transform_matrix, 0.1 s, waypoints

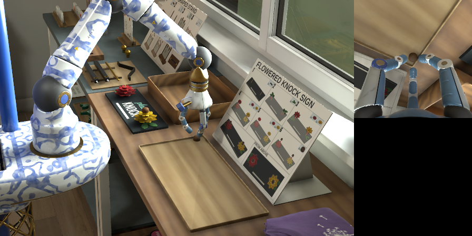R 516 -16 43, 0 0 -100, 2 100 0, 29, tips 0 -23 146, 20 11 146, -20 12 147. Base. Camera -149 -1531 930, 32 83 -46, 93 -36 2
matrix: -1.000 0.017 -0.002 0.516 0.017 1.000 -0.002 -0.016 0.002 -0.003 -1.000 0.043; gripper: 0.029; thumb: 0.000 -0.023 0.146; index: 0.020 0.011 0.146; middle: -0.020 0.012 0.147
base: 0.000 0.000 0.000

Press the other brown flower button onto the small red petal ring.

matrix: -1.000 0.018 -0.002 0.516 0.018 1.000 -0.003 -0.016 0.002 -0.003 -1.000 0.039; gripper: 0.019; thumb: 0.000 -0.017 0.145; index: 0.013 0.008 0.144; middle: -0.012 0.007 0.144
